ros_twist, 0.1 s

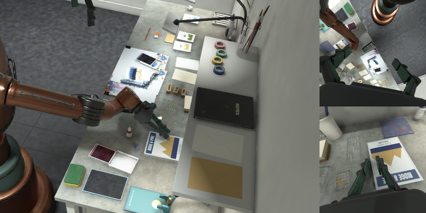R 757 -414 37, 50 -58 -64, -69 -72 11, 24. L 502 -95 569, 0 0 -100, 0 100 0, 138. Camera 37 -1219 1355, 44 53 -73, 83 -54 11

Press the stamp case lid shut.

right_twist: {linear: {x: -0.066, y: -0.024, z: 0.111}, angular: {x: 0.06, y: 0.14, z: 0.63}}
right_gripper: {position: 0.023}
left_twist: {linear: {x: 0.000, y: 0.000, z: 0.000}, angular: {x: 0.00, y: 0.00, z: 0.00}}
left_gripper: {position: 0.138}
